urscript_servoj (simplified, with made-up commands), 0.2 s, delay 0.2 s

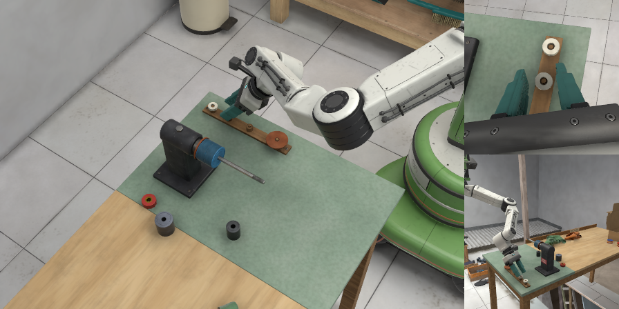R joints 28 70 109 88 -29 -53 107, 492 -565 53, 23 -60 -77, -94 -35 0, 39. Torso joints 521. Base. Camera 1308 82 1256, -47 -37 -80, -58 82 -4
servoj([0.4907, 1.2148, 1.9028, 1.5441, -0.5016, -0.9308, 1.8616])
rq_move(148)
set_torso([0.521])
set_base([0.000, 0.000, 0.0000])

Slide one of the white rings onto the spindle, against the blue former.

servoj([0.5054, 1.1931, 1.9072, 1.4971, -0.4868, -0.9012, 1.8645])
set_base([0.000, 0.000, 0.0002])
